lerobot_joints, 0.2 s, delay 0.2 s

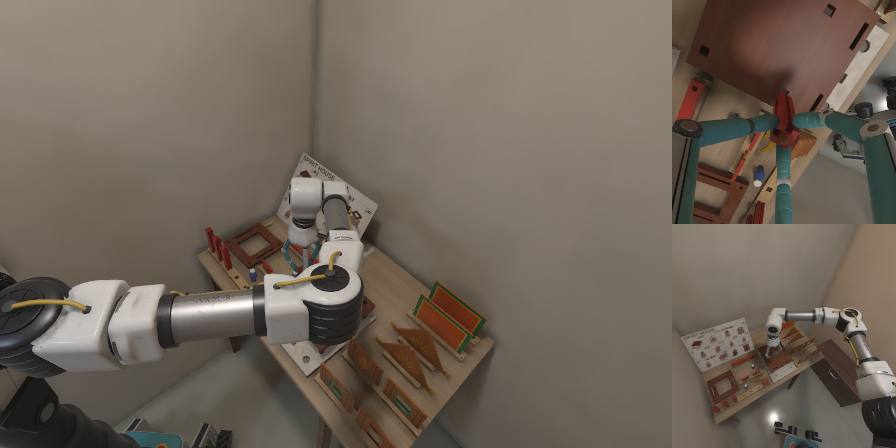R joints 98 83 -110 90 -88 78 53, 436 -509 227, -1 2 -100, -69 72 2, 18, tips 0 -13 198, 13 8 199, -15 8 200. Torso joints 507. Base. Camera -195 -584 1037, 72 -1 -69, 5 -100 7
{"j1.pos": 98.2, "j2.pos": 83.4, "j3.pos": -110.4, "j4.pos": 90.3, "j5.pos": -88.4, "j6.pos": 77.9, "j7.pos": 52.8, "grip.pos": 10, "thumb_x.pos": 0.0, "thumb_y.pos": -13.5, "thumb_z.pos": 198.5, "index_x.pos": 13.4, "index_y.pos": 8.0, "index_z.pos": 199.3, "middle_x.pos": -14.6, "middle_y.pos": 7.9, "middle_z.pos": 199.6, "t1.pos": 507.0, "forward.pos": 0.0, "left.pos": 0.0, "turn_left.pos": 0.0}

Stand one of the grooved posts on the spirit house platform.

{"j1.pos": 97.9, "j2.pos": 83.7, "j3.pos": -110.3, "j4.pos": 89.9, "j5.pos": -88.5, "j6.pos": 77.9, "j7.pos": 52.1, "grip.pos": 2, "thumb_x.pos": 0.0, "thumb_y.pos": -7.5, "thumb_z.pos": 196.6, "index_x.pos": 0.3, "index_y.pos": 2.3, "index_z.pos": 195.1, "middle_x.pos": -0.9, "middle_y.pos": 2.3, "middle_z.pos": 195.4, "t1.pos": 507.0, "forward.pos": -0.1, "left.pos": -0.1, "turn_left.pos": 0.0}
